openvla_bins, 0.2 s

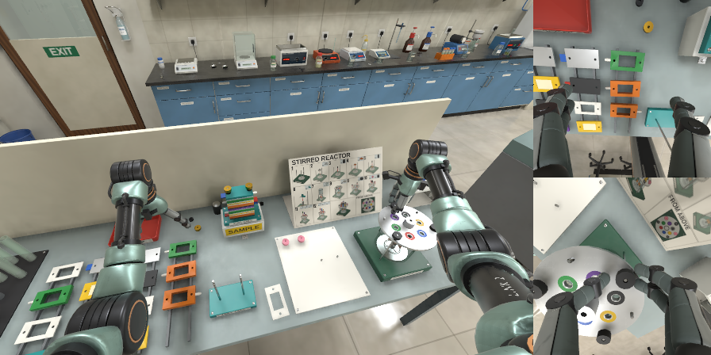R 461 100 787, -1 74 67, 42 -61 67, 32, tips 0 -25 145, 12 24 147, -12 23 146. L -331 164 698, 0 74 68, 98 -15 16, 126, tips 0 75 145, 12 -74 147, -12 -74 147. Base. Head -12 42. Camera 795, 0 -74 -67

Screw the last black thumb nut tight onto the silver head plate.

129 129 128 127 64 69 63 128 128 128 128 128 128 128 128 128 128 128 128 128 128 128 255 128 128 128 128 128 128 128 128 128 128 128 128 128 128
